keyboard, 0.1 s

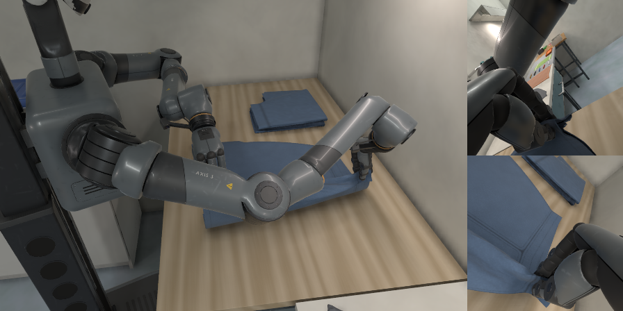R 323 615 758, 6 100 -5, -13 6 99, 1, tips 17 33 124, 24 50 125, 6 51 125, -13 48 121. L -79 534 628, 12 91 -39, -25 41 88, 0, tips 14 -36 123, 24 -50 125, 6 -51 125, -13 -48 121. Base. Camera 705, -2 58 81, 100 4 0

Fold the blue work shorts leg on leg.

R> a1 r5 w5 x1 L> a2 r10 w9
